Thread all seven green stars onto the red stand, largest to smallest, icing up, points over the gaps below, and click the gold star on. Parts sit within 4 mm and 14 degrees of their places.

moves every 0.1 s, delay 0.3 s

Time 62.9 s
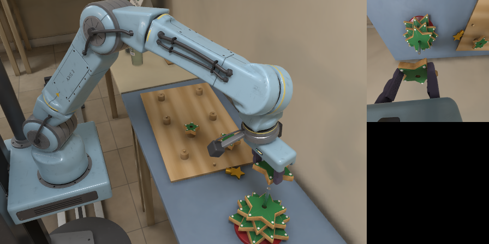C539 R539629368515598509448500586051e463570406

R500511499499499500500
R499522499499498500500
R500526499
R500523499499499501500
R500517500
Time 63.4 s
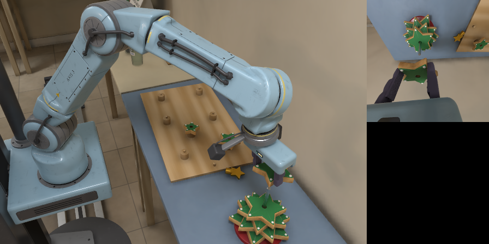C539 R539631367515598509447500585051e463570406

R500511501500500500500
R499508500
R500507500
R500505500
hold
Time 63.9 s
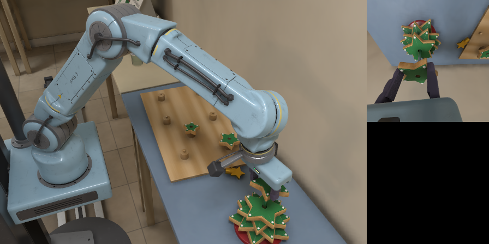C539 R539642367514599508446501584051e465572405

hold
hold
R500510500
R500521500
R501527500
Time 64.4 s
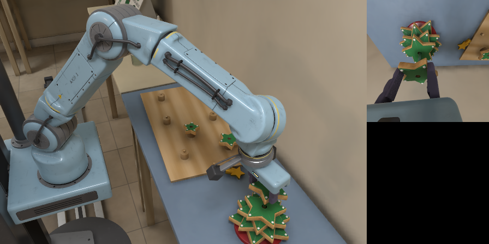C539 R538644367514599508446501584051e465572405

R500524500
R500518500
R500513500
R500509500
R500507500500500500508
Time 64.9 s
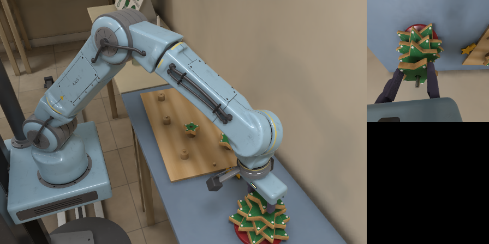C539 R539654367514599508446500584051e468574404

R500505500
hold
hold
hold
hold
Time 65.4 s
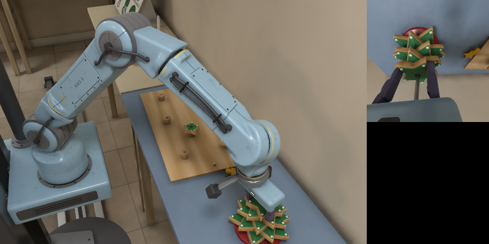C539 R539659367514599508446500584059e469575403

R499491501
R499481502500499500500
R499470504500498500500
R499465506500496500500
R498465509500495500500
R498471512500495500497
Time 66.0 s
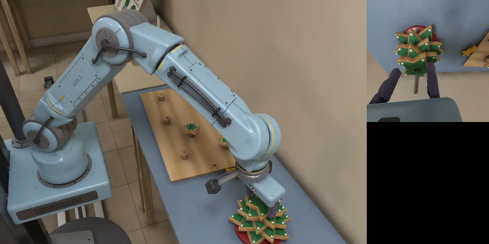C539 R538654368514599509445501583059e468574404

R498477518500495500500
R496481523500495500500
R495487527501495500500
R495493528501495500500
R495499529500495500500
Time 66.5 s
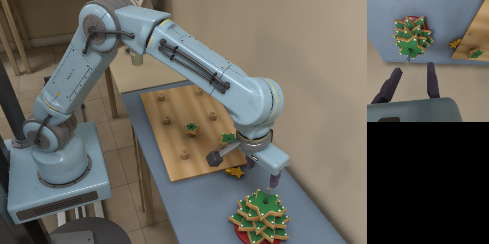C539 R537638375513599510438501578056e462569407

R495503532500495500500
R495506533500495500500e494494516
R495509531500495501500
R495511531500495500500
R494512530500496500500
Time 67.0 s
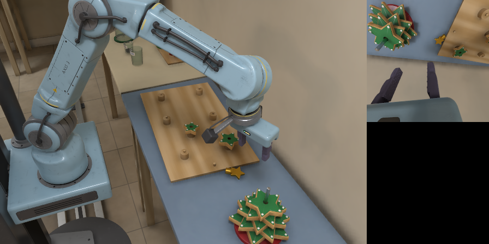C539 R534636391513599511431501572056e456564414

R495513529500496500500
R495515529500496500500
R495515528500496500500
R495516529501496500500
R495518529501496500500
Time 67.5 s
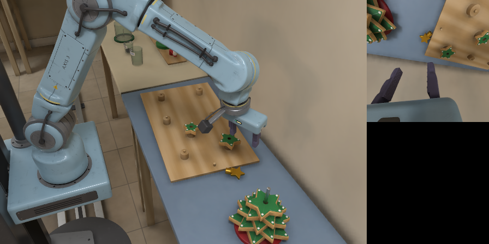C539 R532642407511599512425501566056e453562421

R495518527500495500500
R495518526500495500500
R496518526500495500500
R496518523500495500500
R496518522500494500500
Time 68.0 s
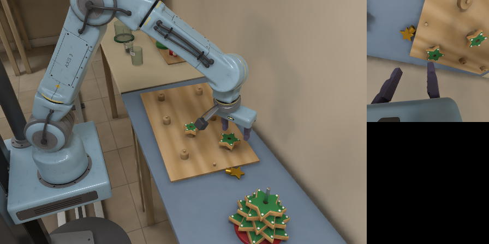C539 R529652422510599514420500559056e453562425

R497518515500494500500
R499516509500494500500
R500510503
R500503501
hold
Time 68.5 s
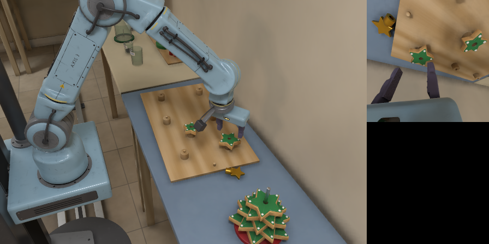C539 R527661433509599515414500551056e456563429

hold
R499511500
R498521500
R498522499
R499517499501500499500
